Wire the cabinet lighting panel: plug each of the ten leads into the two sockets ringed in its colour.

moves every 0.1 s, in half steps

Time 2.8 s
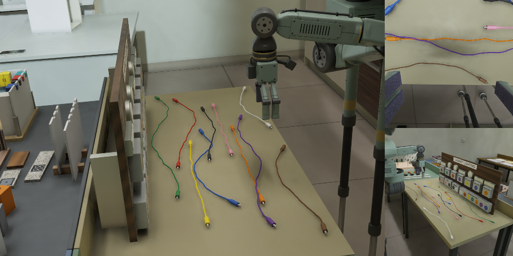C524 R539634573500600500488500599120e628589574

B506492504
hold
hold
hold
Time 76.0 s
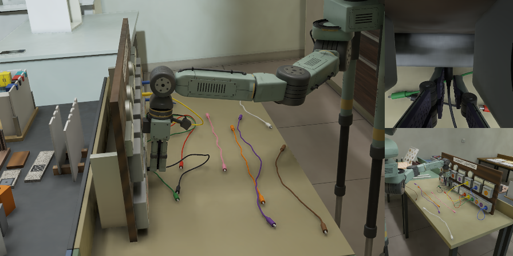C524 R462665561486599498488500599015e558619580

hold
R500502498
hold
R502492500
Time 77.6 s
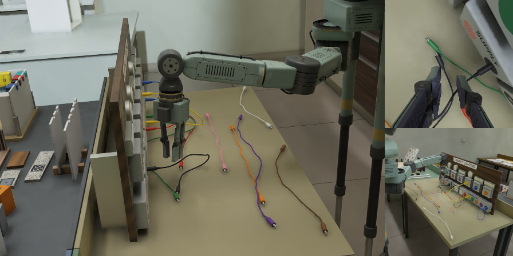C524 R474653554494599489411500546022e564612577

R511530491500446500500
R507532495500454500513
R504534499500464500500
R502532500500478500500
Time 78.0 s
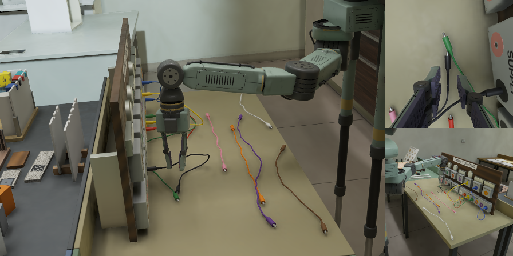C524 R476661553499599488400500506027e564616577

R500528500
R500518500500498500500e500502498
hold
hold
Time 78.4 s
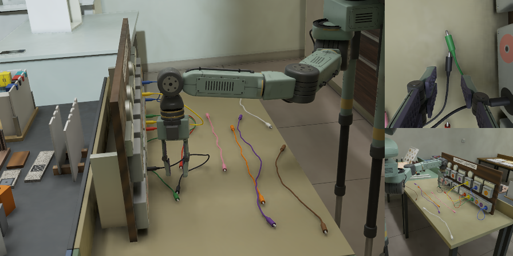C524 R476665553500599488400500502035e564617577

hold
R502516496503504504482
R505532495507506511500
R504540497507506511500
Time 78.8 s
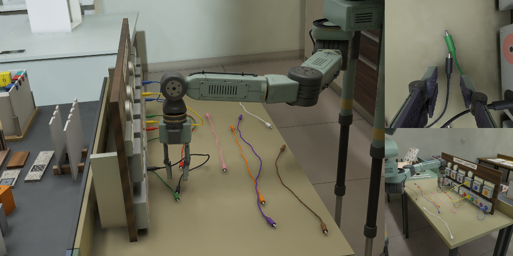C524 R477669552496599490400496504029e567620575

R502538498507506509500
R498532500503504506500
R500522500
R498510502
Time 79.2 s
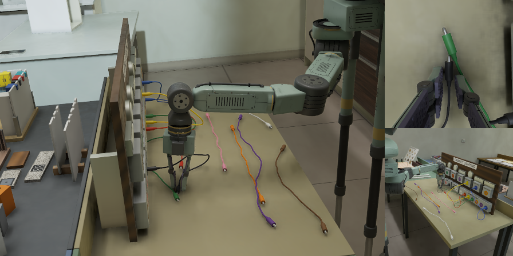C524 R477676552491599493401491507017e570625574

hold
hold
R500504500500500500483
hold
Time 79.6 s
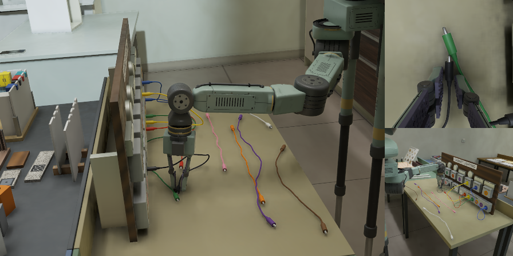C524 R477676552491599493401491507015e570625574

hold
hold
hold
hold
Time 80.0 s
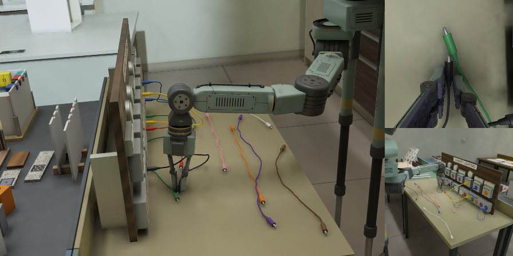C524 R477676552491599493401491507011e570625574

hold
hold
hold
hold
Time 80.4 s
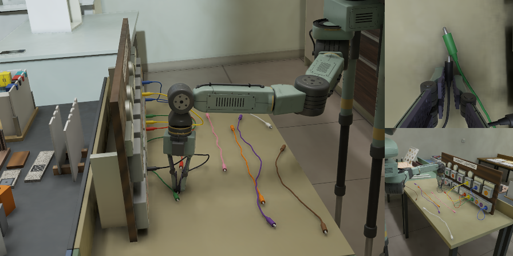C524 R477676552491599493401491507011e570625574

R514496502
R534488504e538490485
R558474505
R575460509502504498500
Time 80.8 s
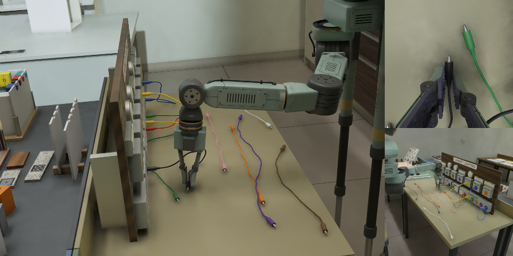C524 R486672553490599492401491507011e579624571

R579450514502520498500
R576444520500540496500
R548442522501548494500e539472493
R517444528501550494500e506466499
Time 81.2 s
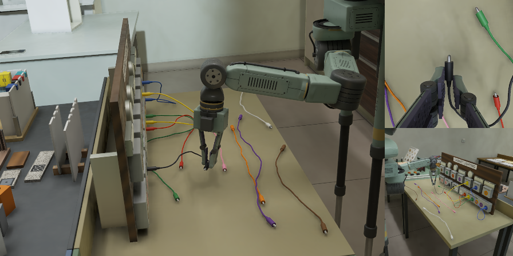C524 R499660557490599495407493535011e592620568

R479452536500554496500e469468506
R452460544499560496500
R436472548497562496500
R429484554496566498500
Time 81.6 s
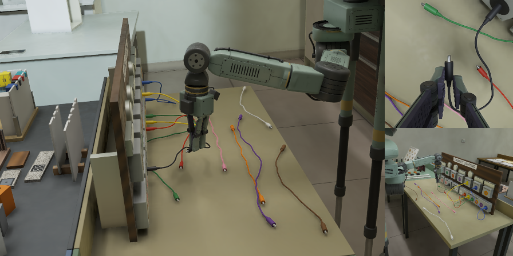C524 R488652567492600498432496573011e582615570

R429500556496566498500e431494524
R429510554496566500500e430494526
R434522548496562500500e440504525
R445534540498552500500e453512522
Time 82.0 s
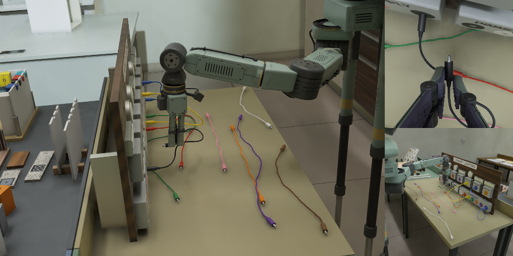C524 R473656579493600499474499597011e567614576

R454540529498538502500
R462542517498524502500
R472536511
R483526504500502500500
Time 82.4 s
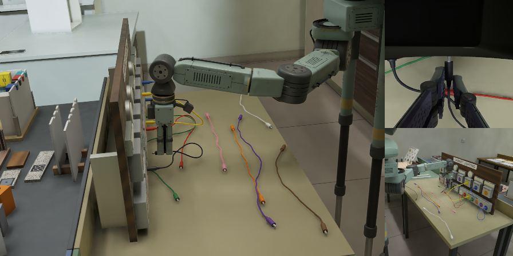C524 R466664582493600499489500599011e559618580

R492514501
hold
hold
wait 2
R494498497
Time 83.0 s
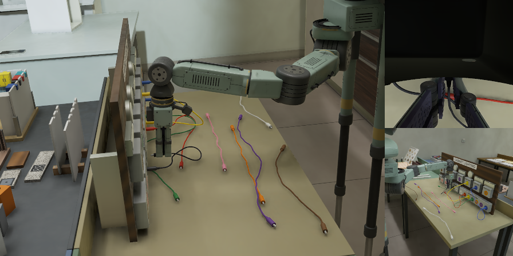C524 R465665582493600499489500599011e558619580

R488498497
R488500499
R490500501
R492500499500500504500
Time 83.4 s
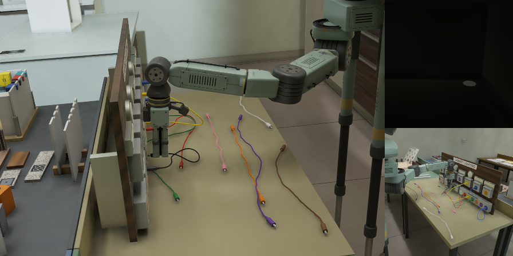C524 R462665582493600499489500599011e556619582

R492500499499500506500
R492502499499500506500
R490500501499500506500
R488498499499500508500
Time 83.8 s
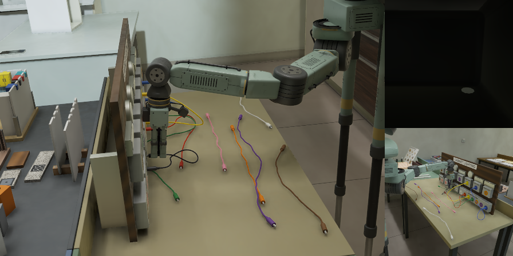C524 R461665582489599499489500599011e557619581

R488494499499500508500
R486494498499500510500
R484494498499500510500
hold
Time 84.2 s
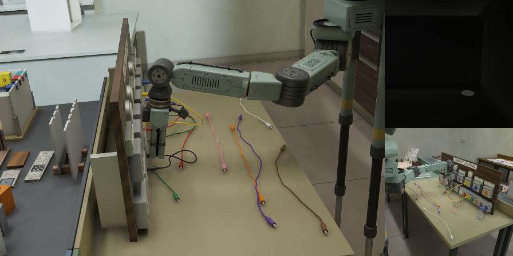C524 R460666581485599498490500599011e558620581

hold
hold
R488494501
hold
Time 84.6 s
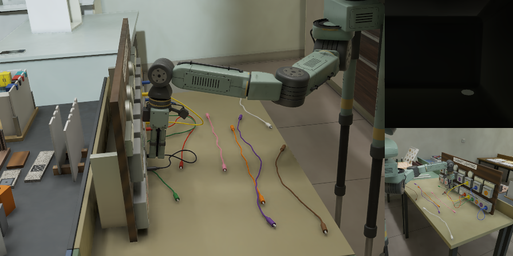C524 R460665581485599498489500599011e558620580

hold
R492496499
R496498500500500502500
R498498500500500500500
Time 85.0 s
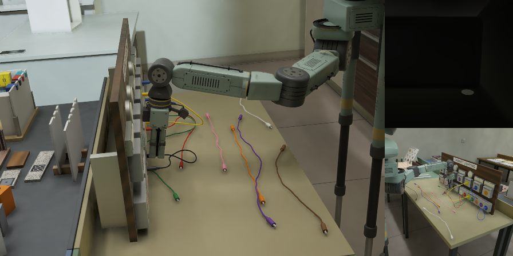C524 R460665581485599498490500599011e558620580

R502500500
hold
hold
R502500500500500498511
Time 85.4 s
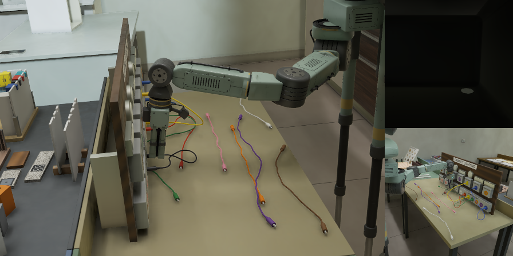C524 R460665581485599498490500599011e558621580

hold
hold
hold
R500498500
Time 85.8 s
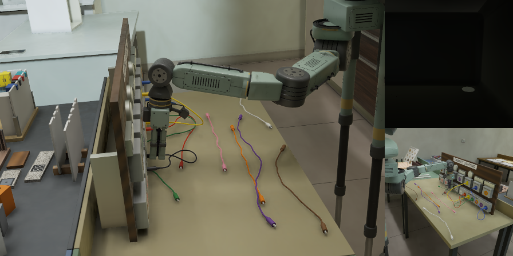C524 R460665581485599498489500599022e558621580

R502484500e506488499
R506468501500498500500e504478499
R508458501500484500500e506476499
R510458501502466500500e506476499
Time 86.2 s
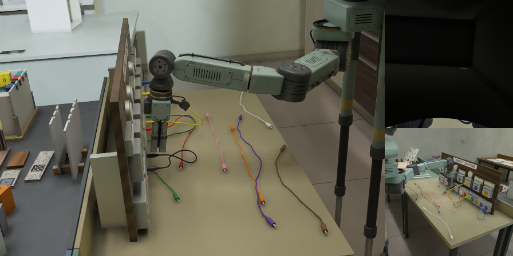C524 R462658582485599497481500598022e559617580

R516460502502450498500
R522466505500440498500
R529476510500436498500
R537486513500436498500e515486492
